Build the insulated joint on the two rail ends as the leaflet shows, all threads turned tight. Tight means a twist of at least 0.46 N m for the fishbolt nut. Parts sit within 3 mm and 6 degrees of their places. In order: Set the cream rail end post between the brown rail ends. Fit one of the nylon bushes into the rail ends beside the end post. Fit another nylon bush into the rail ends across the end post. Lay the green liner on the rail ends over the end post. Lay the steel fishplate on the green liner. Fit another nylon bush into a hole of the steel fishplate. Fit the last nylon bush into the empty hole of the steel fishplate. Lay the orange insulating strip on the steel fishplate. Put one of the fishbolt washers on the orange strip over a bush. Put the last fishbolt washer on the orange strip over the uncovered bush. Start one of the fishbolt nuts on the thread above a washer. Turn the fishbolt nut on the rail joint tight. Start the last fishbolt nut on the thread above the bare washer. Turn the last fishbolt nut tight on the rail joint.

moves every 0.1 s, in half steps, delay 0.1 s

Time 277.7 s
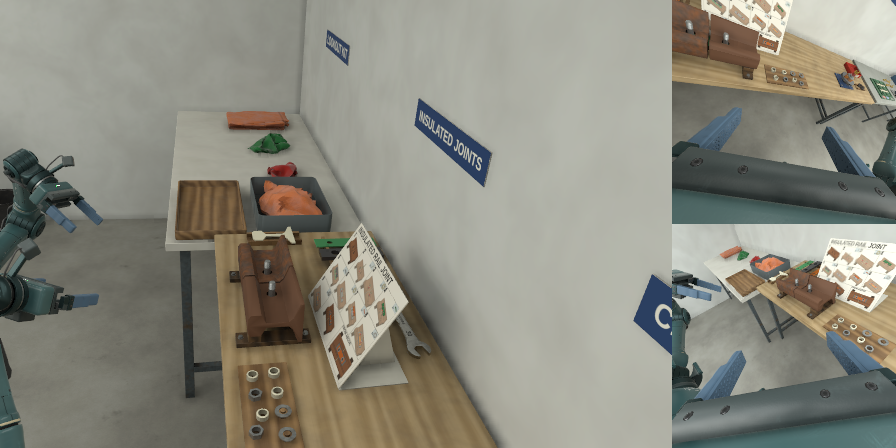C526 R391653473527549583595499470110e402683385 L365663557578556473488470405110e297693608

hold
L503504503
L509512505503498501500
L519524509505496502500
L528534514510494502500
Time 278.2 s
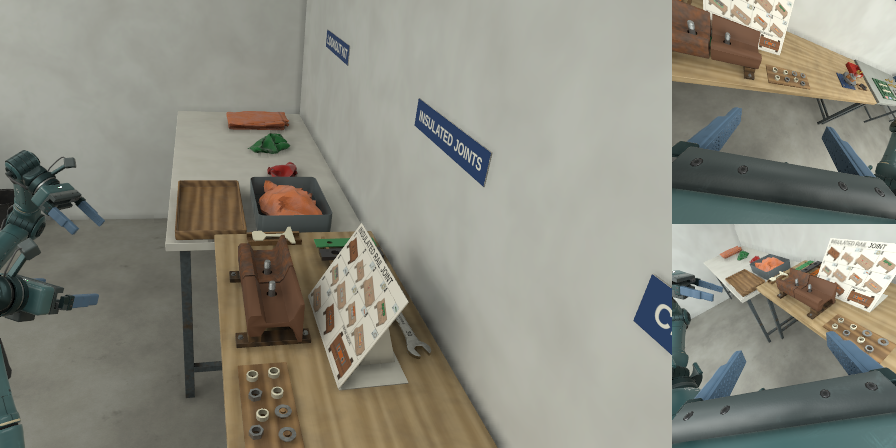C526 R391653473527549583595499470110e402683385 L367666558578557475490472405110e297694608

L540546519512492503500
L548558524515490504500
L557568529515488504500
L563576533518486505500
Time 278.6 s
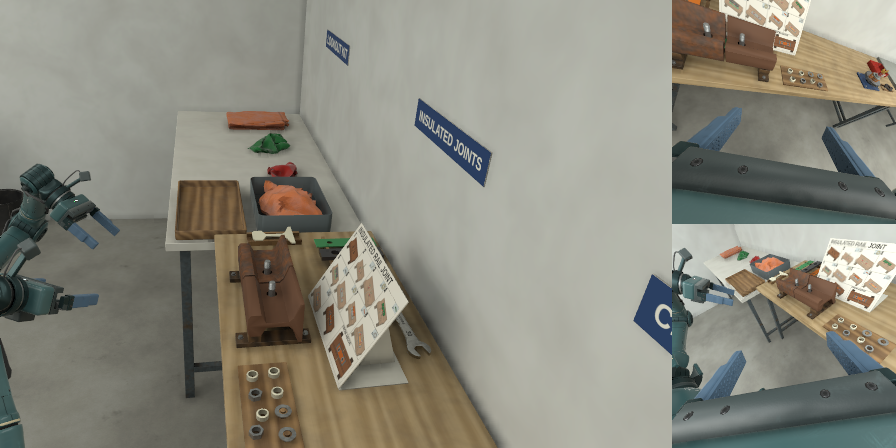C526 R391653473527549583595499470110e402683385 L378678563578561487497482402110e299698608

L564582534518484505500
L561584536515484504500
L558586540512482501500
L554588541511482499500
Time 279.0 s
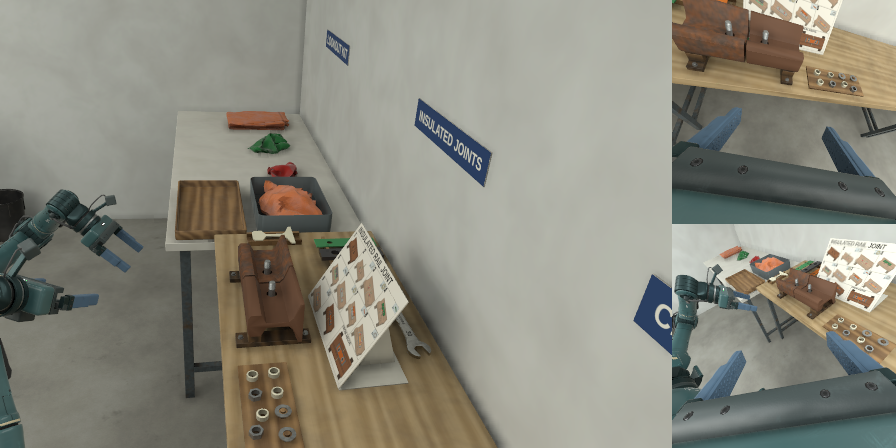C526 R391653473527549583595499470110e402683385 L391696571576564504510494401110e302704608

L549588544509480500500
L545590545504478500500
L543590546502478499500
L541590547501478497500
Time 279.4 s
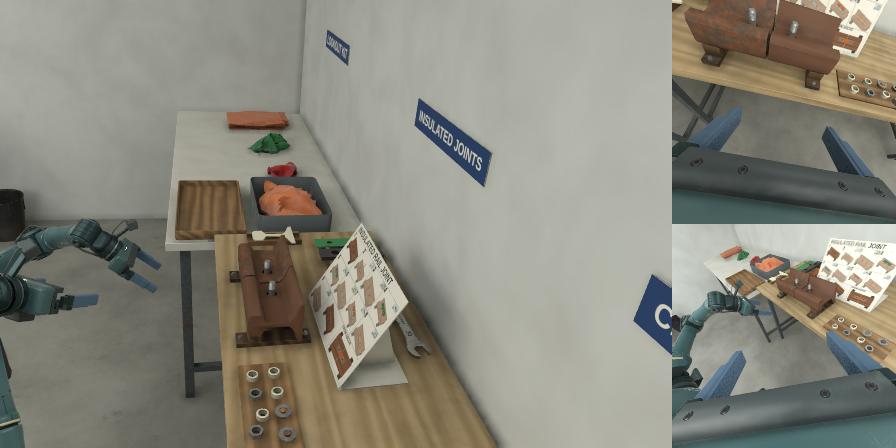C526 R391653473527549583595499470110e402683385 L401716581575564518525498403110e303712607

L538586544503480497500e506528495
L536580541504482498500
L529566535502484499500
L524554529500486500500
